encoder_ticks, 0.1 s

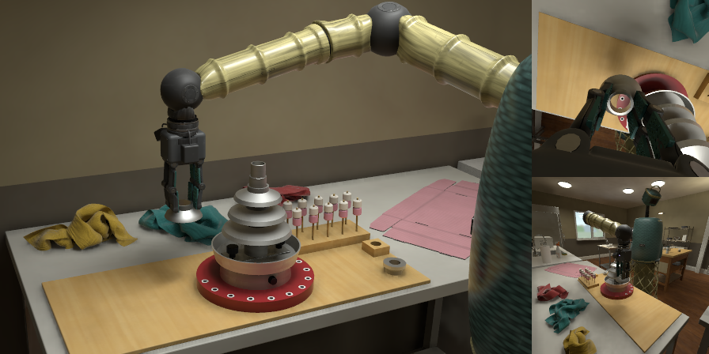R joints 106 23 69 89 105 76 -89, 803 2 203, 0 0 -100, -49 -87 0, 37. Torso joints 775. Base. Camera -53 1019 715, 51 -79 -33, -84 -55 3
3250,2308,2830,3059,3243,2909,1034,37,775,0,0,2048

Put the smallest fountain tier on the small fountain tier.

3287,2331,2844,3089,3269,2941,1038,31,775,0,0,2048
